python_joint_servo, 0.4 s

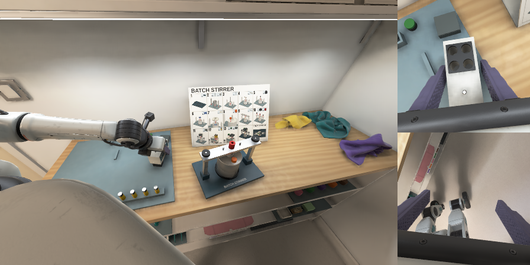R joints 116 62 -85 115 -66 109 -97, 360 -280 1129, 0 0 -100, -43 -90 0, 128. L joints 68 93 -89 135 -135 66 -101, 394 424 900, 46 22 -86, 42 -91 0, 64. Torso joints 384. Base. Head 33 40. Camera 141 46 1363, 64 42 -64, 54 -84 0
right.servo_j([2.018, 1.090, -1.480, 2.013, -1.158, 1.910, -1.696])
right.gripper.move(0.128)
left.servo_j([1.185, 1.624, -1.546, 2.350, -2.359, 1.156, -1.758])
left.gripper.move(0.064)
torso.move(0.384)
base.move(0.000, 0.000, 0.000)
head.move(0.575, 0.698)

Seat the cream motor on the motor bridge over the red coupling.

right.servo_j([2.018, 1.092, -1.480, 2.014, -1.158, 1.910, -1.697])
left.servo_j([1.196, 1.625, -1.531, 2.360, -2.339, 1.176, -1.766])
left.gripper.move(0.040)
